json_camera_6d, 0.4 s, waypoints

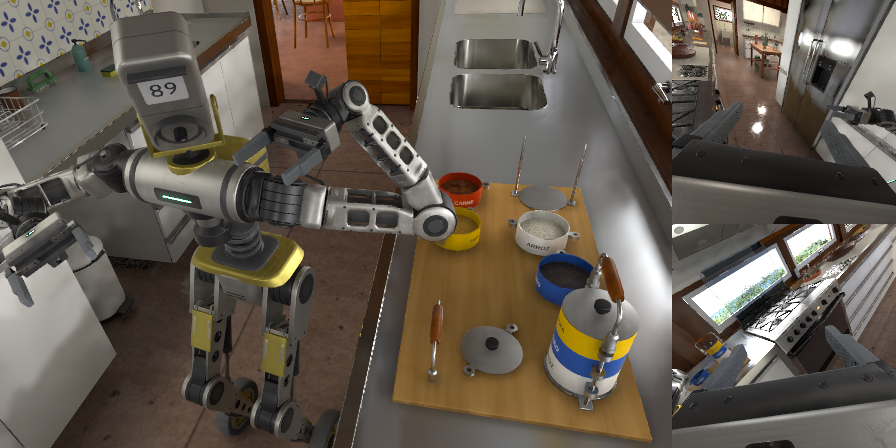R -464 85 824, 63 51 -58, -74 63 -25, 110. L -113 -92 779, -64 61 -47, -74 -31 60, 110. Base. Camera 791, -7 -80 -60
{"right": {"position": [-0.464, 0.085, 0.824], "rotation": [-0.240, -0.587, -0.773, -0.739, 0.626, -0.247], "gripper": 0.110}, "left": {"position": [-0.113, -0.092, 0.779], "rotation": [-0.219, -0.728, -0.650, -0.735, -0.315, 0.600], "gripper": 0.110}, "base": [0.000, 0.000, 0.000]}

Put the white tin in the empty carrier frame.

{"right": {"position": [-0.464, 0.086, 0.824], "rotation": [-0.239, -0.587, -0.774, -0.740, 0.626, -0.246], "gripper": 0.110}, "left": {"position": [-0.113, -0.091, 0.778], "rotation": [-0.219, -0.728, -0.650, -0.736, -0.315, 0.600], "gripper": 0.110}, "base": [-0.081, 0.001, -0.025]}
